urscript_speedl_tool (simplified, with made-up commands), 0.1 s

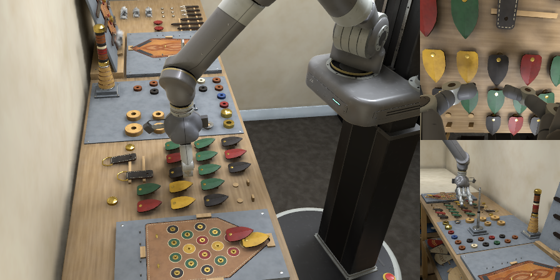R -54 804 999, 4 100 3, -14 -3 99, 40, tips 0 -33 158, 30 125 157, 0 31 160, -30 123 159. Base. Camera 861, 1 59 81, 100 -2 0

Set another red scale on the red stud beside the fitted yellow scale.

speedl(in_tool([0.081, 0.216, 0.001, 0.05, 0.03, -0.05]), a=5)
rq_move(187)
set_thumb([0.000, 0.000, 0.000])
set_index([0.000, 0.000, 0.000])
set_middle([0.000, 0.000, 0.000])
set_ring([0.000, 0.000, 0.000])
set_base([0.000, 0.000, 0.00])
